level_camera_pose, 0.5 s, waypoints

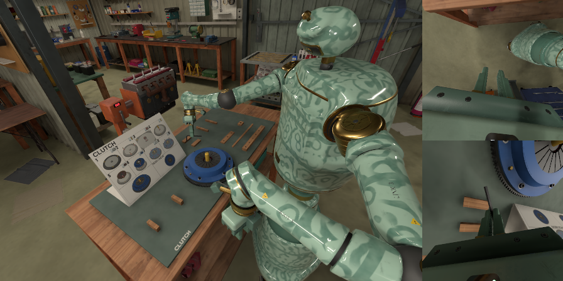R -161 658 962, 0 93 -36, -7 -36 -93, 5. L 50 541 293, -1 100 0, 78 0 62, 21. Base. Camera 750, -4 59 80, 100 7 0
R460665490500593464493464407005 L513635323499600500578500562021 B500500500

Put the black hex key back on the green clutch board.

R456668498483589458464455419000 L513636323
